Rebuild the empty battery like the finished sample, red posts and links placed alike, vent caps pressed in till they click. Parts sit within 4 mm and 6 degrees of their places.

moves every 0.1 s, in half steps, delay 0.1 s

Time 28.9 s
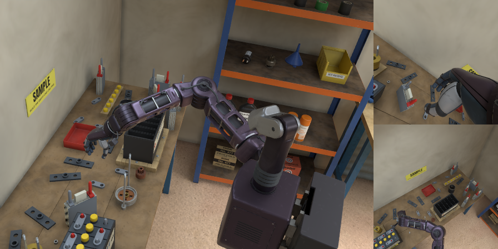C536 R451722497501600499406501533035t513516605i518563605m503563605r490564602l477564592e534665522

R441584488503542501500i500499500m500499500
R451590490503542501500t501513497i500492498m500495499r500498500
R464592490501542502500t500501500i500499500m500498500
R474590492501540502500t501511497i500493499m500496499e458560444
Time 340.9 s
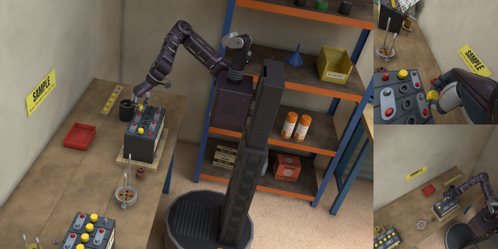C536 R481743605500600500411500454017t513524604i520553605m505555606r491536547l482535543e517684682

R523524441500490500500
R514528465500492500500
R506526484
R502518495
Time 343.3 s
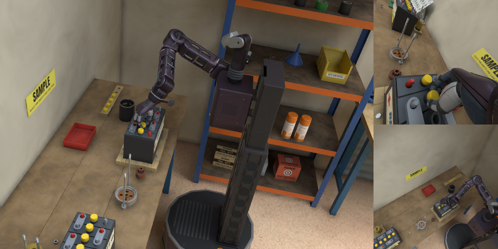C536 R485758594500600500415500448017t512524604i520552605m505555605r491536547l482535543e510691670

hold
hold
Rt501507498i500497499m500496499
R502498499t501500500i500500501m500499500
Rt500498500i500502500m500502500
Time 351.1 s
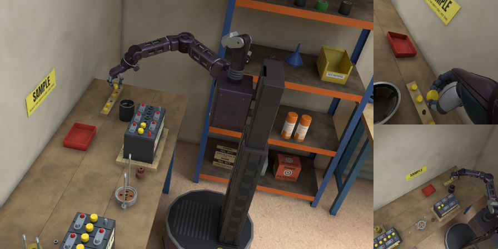C536 R443765679500600500404500471018t512524604i520554605m505554605r492534548l482534543e526710713

R557450400500490500500e506452489
R558454398499490498500r499501499
R560458397499490498500
R559464395499490498500
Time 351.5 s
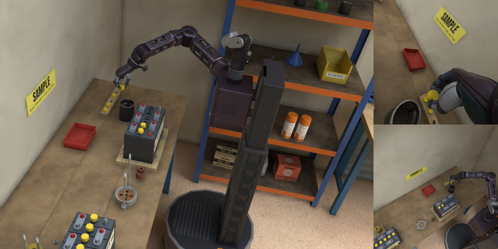C536 R454755661500600500406500465017t512524604i520554605m505554605r492535547l482535543e527701711

R559468395500490500500
R559470395500490500500e485460458
R559472395500490500500e484458452
R561474394499490498500e482460447
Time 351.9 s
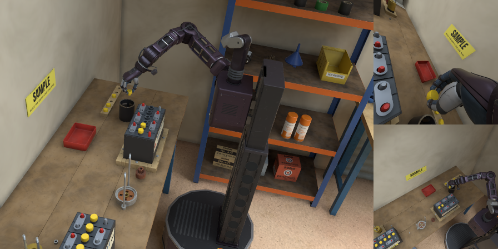C536 R465748641500600500409500459017t512524604i520554605m505554605r491536547l482535543e525694705

R563478393499490498500
R561482394499490498500
R558488398500490500500
R554494404500490500500
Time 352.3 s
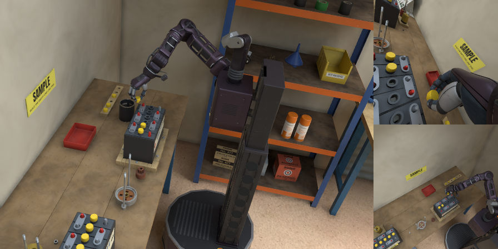C536 R477744621500600500412500453017t512524604i520554605m505554605r491536547l482535543e521686694

R545508421500492500500e483484440
R530522446500494500500
R517530470
R507526488t500509498i499497499m500494498r500501500
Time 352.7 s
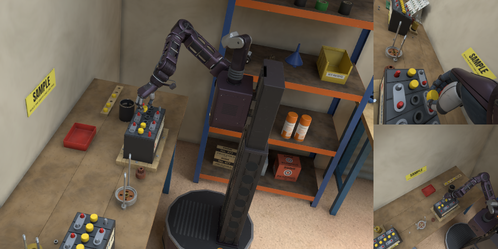C536 R485745605500600501414500448017t512524604i520554605m505554605r491536547l482535543e517683682

R503518496
R502512499
R502508499
R502506499
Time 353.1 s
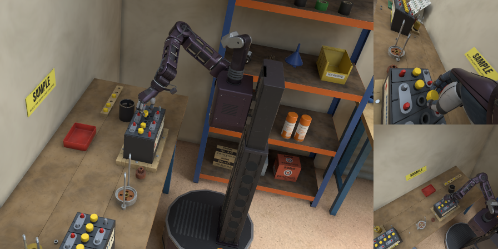C536 R486749604500600501415500448018t511524604i520554605m505555605r491536547l482535543e516685681

hold
hold
R501500497
hold
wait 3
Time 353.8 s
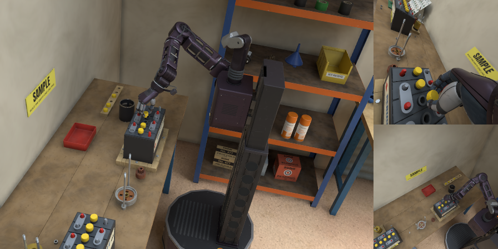C536 R486750604500600501415500448018t511524604i520554605m505555605r491536547l482535543e515686681

R499502498
hold
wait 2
R503514496
R504526494498500501500
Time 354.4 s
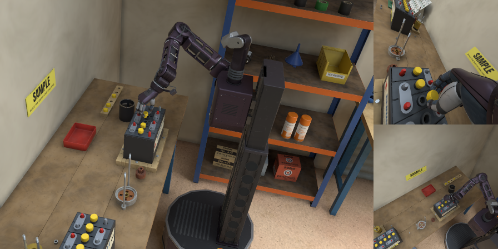C536 R486750604500600501415500448018t511524604i520554605m505555605r491536547l482535543e515686680

R504532494
R503528496
R502524499
R502520499
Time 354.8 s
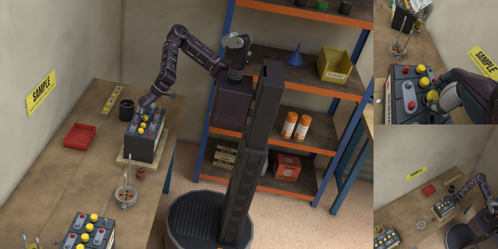C536 R486756603500600500415500448018t511524604i520554605m505555605r491536547l482535543e513689680

R501512497
R501506497
hold
hold
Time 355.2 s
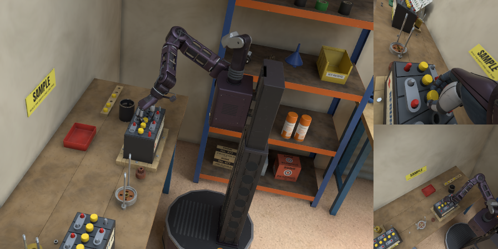C536 R487759604500600500415500448018t511524604i520554605m505554605r491536547l482535543e512691680

Rt500507498i500498499m500496498
R499496498t500502500i500499500m500499500
Rt500499500i500501500m500501500
Rt500497500i500503500m500503500
Rt500495500i500506500m500505500
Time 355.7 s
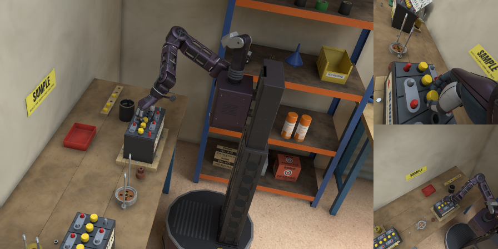C536 R486758604500600500415500448020t511522605i520554605m505555606r491536547l482535543e512691680

Rt501495500i500506500m500506500r500498502l500499503
Rt501497500m500504500r500499502
Rr500498505l501498505
R504488498r500499503l500500503e506486499
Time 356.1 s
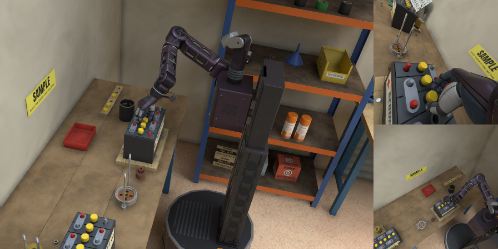C536 R486758604500600500415500448030t512518605i520560605m505561606r491535549l481534545e512691680

R502470499t500498500i500502500m500502500e513474500
R497452508500502500500i500503500r500500502l500500501
R489440523500508500500l500500501
R475448554500514500500
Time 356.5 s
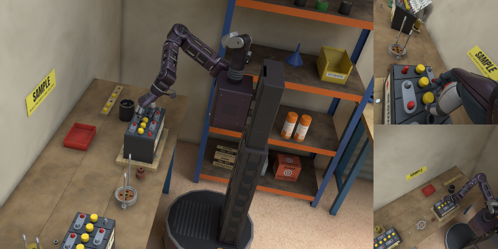C536 R486753604500600500414499448033t512516604i520562605m505563606r491534552l481534548e514687680

R461466582500516500500t501499500r500500502l501500501
R449488603502518499500
R447504609502518499500r500500502e530518572
R447512609502520499500l500499501e529520566
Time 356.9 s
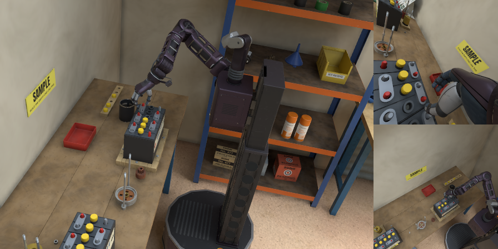C536 R479746618500600500410499457035t513515604i520564605m505563606r491534554l482534549e520686692

R448516606500520500500e528524560
R446518607500520500500e526528556
R448520606500518500500e526530550
R448522606503518501500e522530543
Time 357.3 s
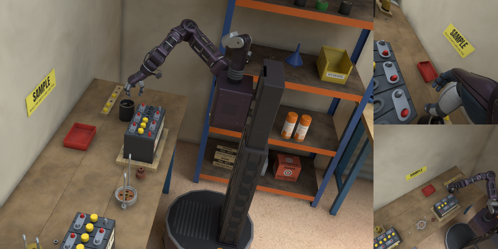C536 R469749640500600499405500469036t513515604i520564605m505563606r491534555l482533550e526691704

R450526605503518501500e518532538
R448528606501520502500e515530533
R450530605500520500500
R449532603501520502500
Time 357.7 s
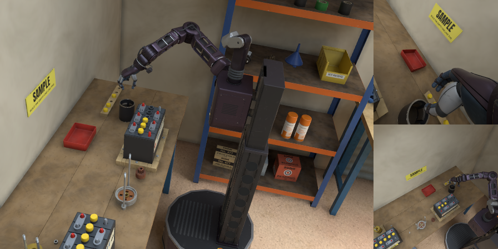C536 R458754661500600500402500481036t513515604i520564605m505563606r491534555l482533550e529697712

R449536603501518502500
R451540603501518502500
R452544600500520500500
R453552597503520501500e483538497
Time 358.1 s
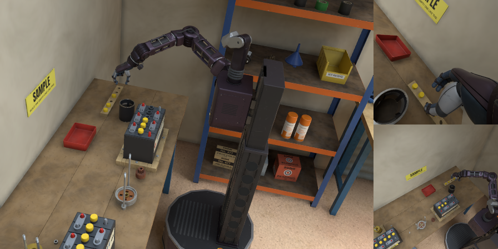C536 R448761682500600499400500494036t513515604i520564605m505563606r491534555l482533550e530704715

R454562590503520501500e478542491
R461570578503518501500e474548488
R470576563501516502500e474550486
R479572541501514502500
